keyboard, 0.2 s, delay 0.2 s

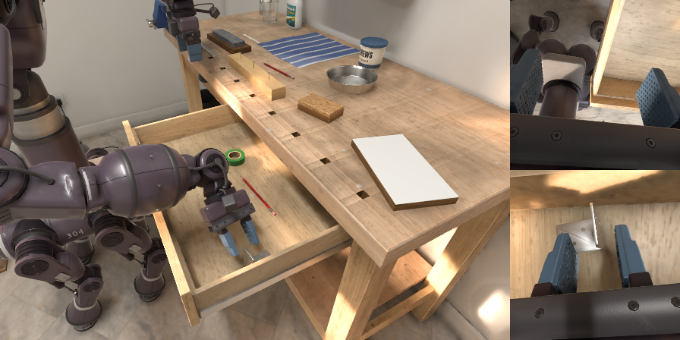R -38 528 388, 41 70 -59, -83 1 -56, 38. L -206 326 951, 0 100 0, 45 0 -89, 94. Camera 587, -1 65 76, 100 2 0

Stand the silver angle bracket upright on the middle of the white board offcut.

R> d4 f10 s6
